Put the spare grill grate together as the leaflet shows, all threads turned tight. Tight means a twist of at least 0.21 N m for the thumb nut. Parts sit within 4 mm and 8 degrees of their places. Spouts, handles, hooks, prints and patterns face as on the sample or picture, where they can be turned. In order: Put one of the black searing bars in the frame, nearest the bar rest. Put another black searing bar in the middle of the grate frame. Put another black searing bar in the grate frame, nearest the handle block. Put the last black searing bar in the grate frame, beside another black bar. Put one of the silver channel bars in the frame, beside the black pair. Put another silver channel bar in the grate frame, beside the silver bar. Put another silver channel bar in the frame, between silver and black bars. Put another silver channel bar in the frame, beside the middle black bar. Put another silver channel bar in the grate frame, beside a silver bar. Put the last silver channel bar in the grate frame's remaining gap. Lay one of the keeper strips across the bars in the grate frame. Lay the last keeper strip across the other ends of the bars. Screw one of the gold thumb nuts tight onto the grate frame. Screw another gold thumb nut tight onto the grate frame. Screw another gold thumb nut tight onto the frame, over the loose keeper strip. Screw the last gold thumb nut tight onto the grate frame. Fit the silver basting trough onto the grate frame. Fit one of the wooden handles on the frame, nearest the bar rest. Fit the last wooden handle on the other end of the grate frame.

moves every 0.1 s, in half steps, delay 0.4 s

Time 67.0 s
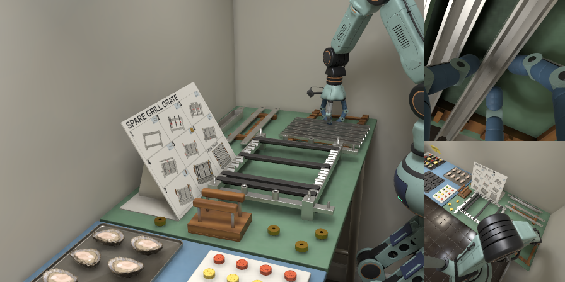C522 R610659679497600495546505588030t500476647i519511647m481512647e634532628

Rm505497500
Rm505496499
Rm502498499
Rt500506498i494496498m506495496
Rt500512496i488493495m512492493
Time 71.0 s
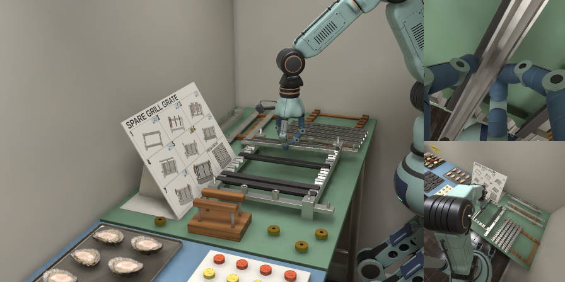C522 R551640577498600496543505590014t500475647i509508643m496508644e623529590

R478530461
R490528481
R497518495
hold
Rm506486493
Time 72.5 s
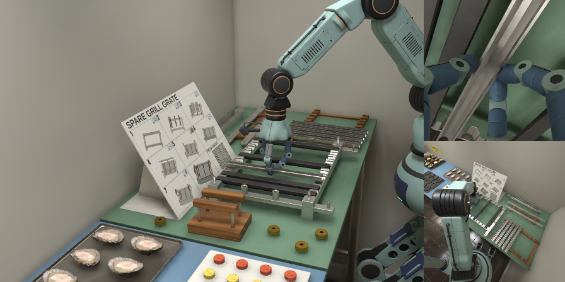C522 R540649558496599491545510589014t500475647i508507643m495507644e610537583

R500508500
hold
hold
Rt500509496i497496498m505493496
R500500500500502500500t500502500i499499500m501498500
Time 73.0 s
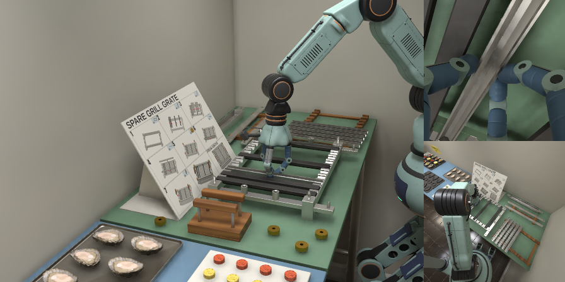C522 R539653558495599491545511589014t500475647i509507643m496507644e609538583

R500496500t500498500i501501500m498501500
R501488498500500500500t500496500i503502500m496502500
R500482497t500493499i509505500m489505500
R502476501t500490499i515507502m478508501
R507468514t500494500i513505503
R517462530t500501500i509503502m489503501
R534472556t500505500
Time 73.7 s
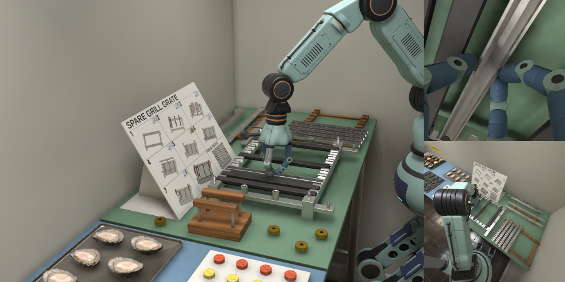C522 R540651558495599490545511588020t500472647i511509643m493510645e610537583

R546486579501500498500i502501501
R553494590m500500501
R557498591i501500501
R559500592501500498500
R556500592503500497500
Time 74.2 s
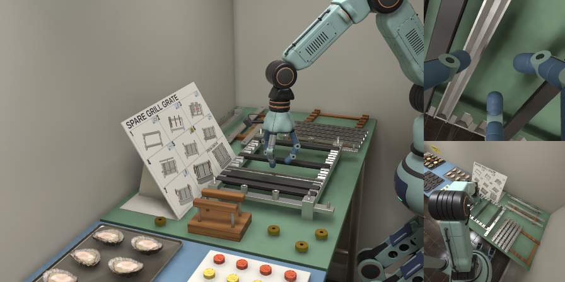C522 R545643567495599490545511588046t500468646i525515646m474516646e619531588

R555500591
R555500591
R556500592503500500500
R556500592504500498500
R555500591
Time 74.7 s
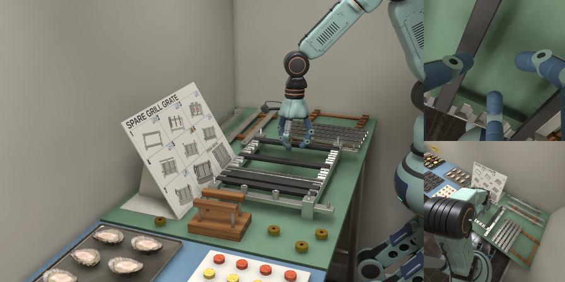C522 R560643592496600491546510588046t500469646i527515647m473516647e630525596

R555500591
R558500594
R555500591
R556500592504500498500
R556500592
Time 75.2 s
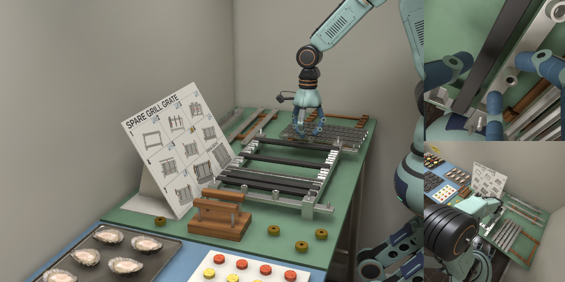C522 R575643618496600492546509589046t500469646i527515647m474516647e638522600

R555500594
R553500593503502497500
R553502590
R553504590504500498500
R546510579
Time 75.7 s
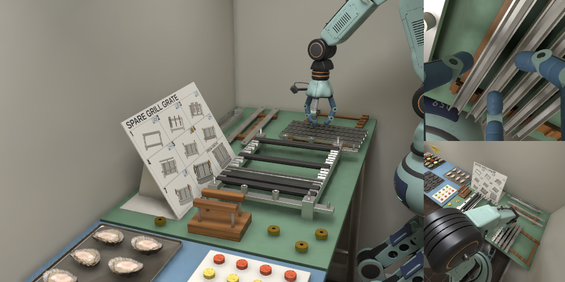C522 R591643643496600493546508589046t500469646i527515647m474516647e640522605

R537518562
R522524539
R509526520
R504516508
R502506501
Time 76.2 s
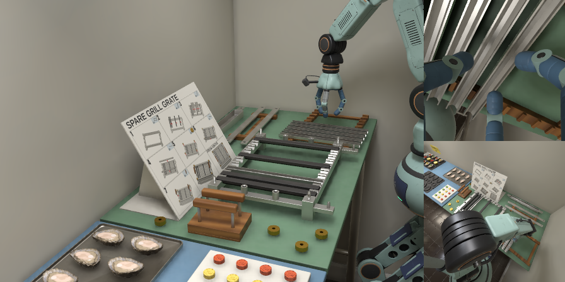C522 R604644666497600495546506588046t500469646i527515647m474516647e638525614

hold
hold
R497514500i499500500m501499500
R496528499t500504499i494497498m505496498
R496530499t500503500i498499500m502498500
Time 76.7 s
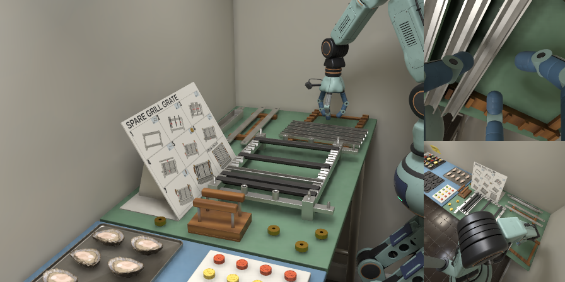C522 R607649670497600495546505589046t500469646i527515647m474516647e637526618

R497528500t500504499i494496498m506496498
R498522499t500499501i501500501m499501501
R498512499t500499501
R500506500
hold
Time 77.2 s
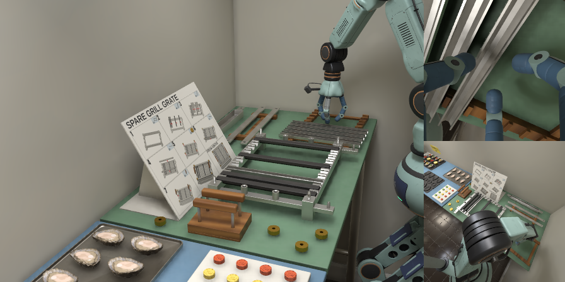C522 R606654670498600495546505589039t500472646i523514646m476513646e634528621

R502500504
R502500507
R504500508
R505500507
Rt500501499
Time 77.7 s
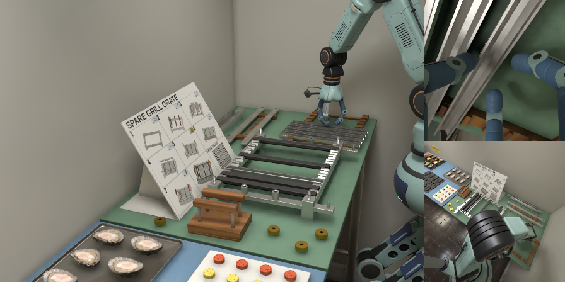C522 R606657670497600495546505589040t500472647i524514647m476514647e634529622

Rt500502499
hold
hold
R498500499
R498500496
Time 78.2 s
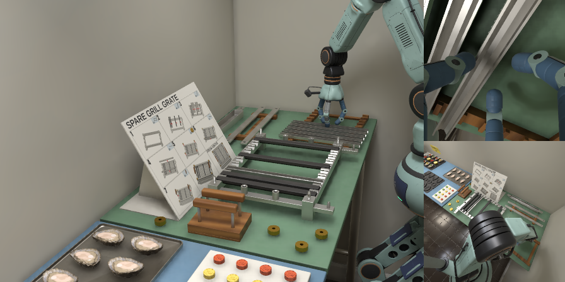C522 R607656672497600495546505589040t500472646i524514647m476514647e634529623

R497500495
R497502495t500500501
R498504499
R500508500t500499500
R500510500
R500510500
R500506500
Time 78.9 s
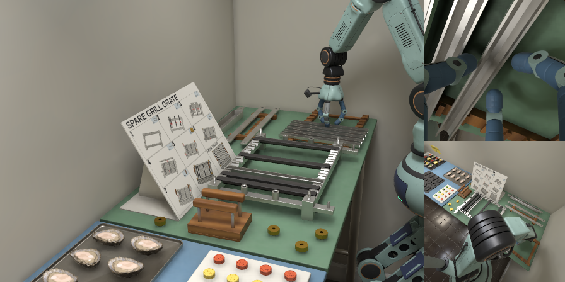C522 R606657671497600495546505589039t500473647i524514647m476514647e633529623

hold
R500502500
Rt500499501
Rt500499501
hold
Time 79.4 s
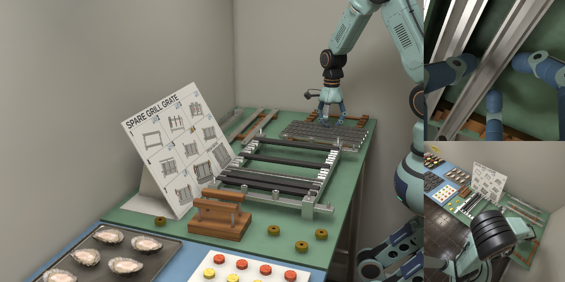C522 R606659671497600495546505589039t500473646i524514647m476514647e633530624

Rt500505500i495497500m504497500
Rt500506500m505497500
R500500500500502500500t500506500i495497500m505497500
Rt500500499i495497500m505497500
Rt500499499i499500500m505497500
Rm505497499
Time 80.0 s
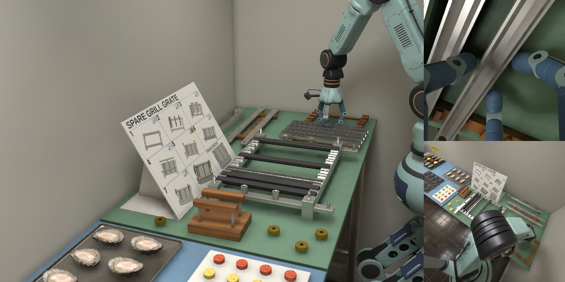C522 R606659671497600495546505589036t500474647i522513647m477513647e633530624

Rm506497499
Rm505497500
Rm505496500
Rm505496500
Rm506495499
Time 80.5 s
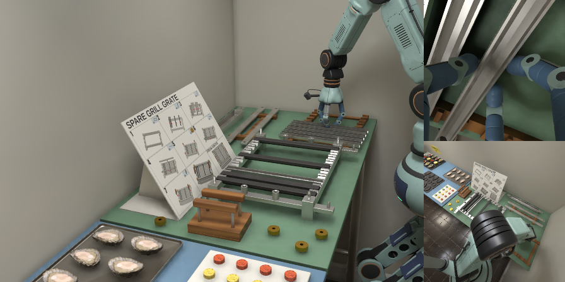C522 R606659671497600495547505588029t500474647i518511647m484510647e633530624

Rm506495499
Rm507495499
Rm507494498
Rt500506498i493496497m508494495
Rt500512496i487492494m512491491
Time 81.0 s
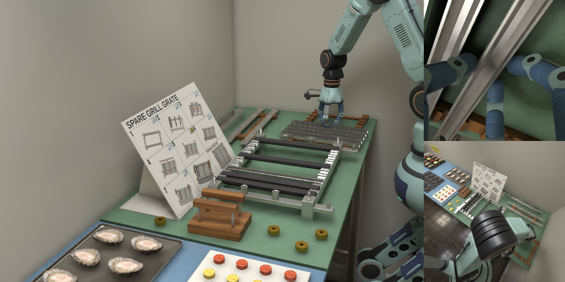C522 R606659671497600495547505588026t500473647i519511647m489508648e633530624

Rt500516494i484490491m516488487
hold
R500498500t500516494i492494496
R500488500i491494495m511488491
R500474500500498500500
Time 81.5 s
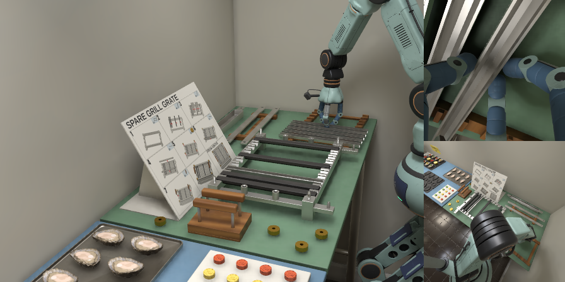C522 R606659671497600495547505588015t500473647i511507644m497507646e633530624

R500462500
R498450499
R492436488
R483424473
R466442447m510487491
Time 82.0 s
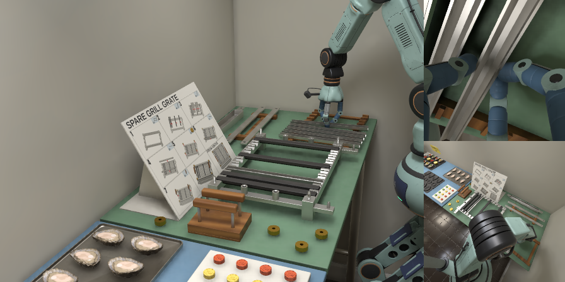C522 R606655671497600495546505588014t500474647i509506643m498507645e634528621

R451470421
R443490409498498499500
R441498405
R441500405500498500500
R439500404
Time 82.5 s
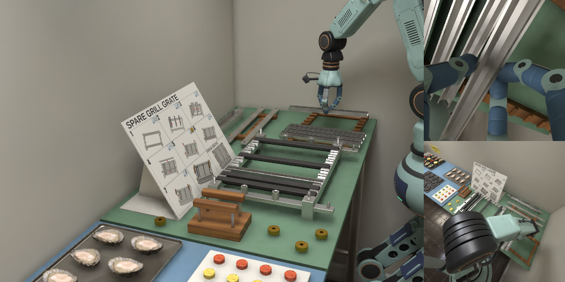C522 R601640662497600496546505589014t500474647i509507643m497507645e640523608

R441500405499498502500m509486492
R439500404
R441500405
R441500405497498500500
R442502406
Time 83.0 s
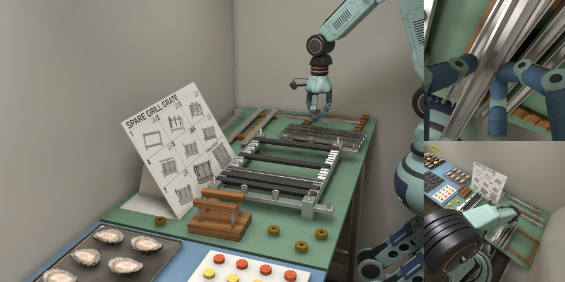C522 R585640636498600496545504589014t500474647i509506643m497507645e641522600

R439502404
R439500404499498502500
R439500404
R441500405
R439500404
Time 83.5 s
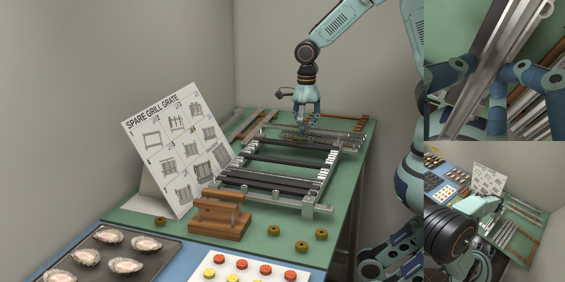C522 R569640610499600496544504590014t500474647i509506643m497507646e635523597

R441502408499498502500
R443504412
R452514422t500516493i492494495m508486492
R461524437
R475530461
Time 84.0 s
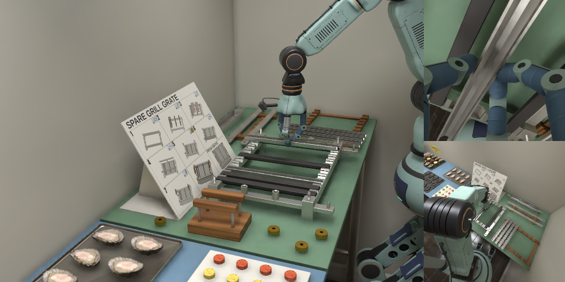C522 R553640584499600496543504590014t500474647i509506643m497507646e624528591

R488530480
R497518495
R500504500499498502500
hold
hold
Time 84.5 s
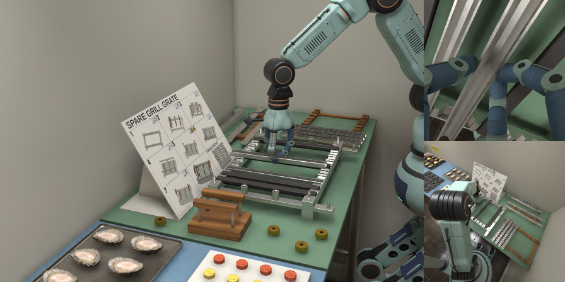C522 R543645567498600496542504591014t500474647i509506643m497506646e613535586

R501504498496504499500
R503510500493506499500m507485492
R503512500493506502500
R503512500496504502500
R501512498497502500500
